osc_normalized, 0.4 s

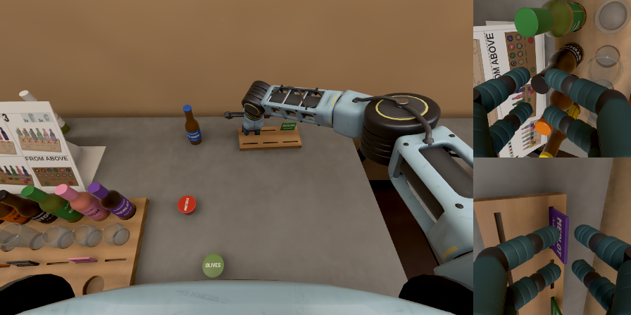R 625 -48 895, 38 2 -92, 92 5 38, 12, tips 19 -1 128, 19 27 131, -19 27 131, -19 0 125. L 274 542 1054, 39 0 -92, -92 0 -39, 12, tips 19 1 128, 19 -27 131, -19 -27 131, -19 0 125. Base. Head 0 57. Camera 122 2 1468, 54 0 -84, 0 -100 0

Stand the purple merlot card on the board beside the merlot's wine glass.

[0.058, 0.001, -0.090, -0.002, -0.010, -0.013, 0.78, 0.000, 0.000, 0.000, 0.000, 0.000, 0.000, 0.000, 0.000, 0.000, 0.000, 0.000, 0.000, 0.000, 0.000, 0.000, 0.000, 0.000, 0.000, 0.78, 0.000, 0.000, 0.000, 0.000, 0.000, 0.000, 0.000, 0.000, 0.000, 0.000, 0.000, 0.000, 0.000, 0.000, 0.000, 0.000, 0.000]
